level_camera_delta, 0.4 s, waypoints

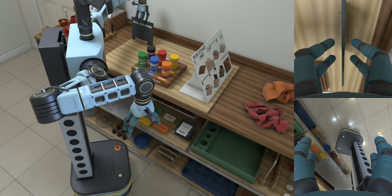R -5 713 624, 0 100 0, -88 0 -48, 112, tips 19 -66 131, 19 66 131, -19 66 131, -19 -66 131. L -19 772 1706, 0 100 0, 57 0 82, 30, tips 18 23 132, 19 -23 131, -19 -23 131, -19 23 131. Base. Camera 966, 1 67 74, 100 -2 0

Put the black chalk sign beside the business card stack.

R500500500t500500500i500500500m500500500r500500500 L500510500499500500499t500500500i500500500m500500500r500500500 B500500500
